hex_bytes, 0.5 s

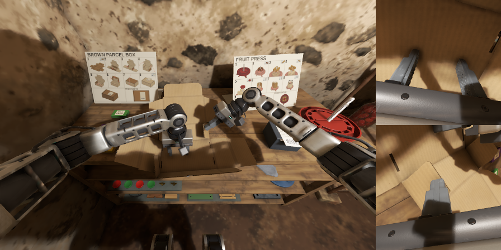R 87 397 385, -72 69 -5, -69 -72 -6, 0. L -39 466 298, 0 100 0, -100 0 -7, 60. Base. Head 0 45. Camera 1281, 0 71 71, 100 0 0

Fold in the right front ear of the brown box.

B5871F52F7787FB814FFF800800800800800800746800800800800800
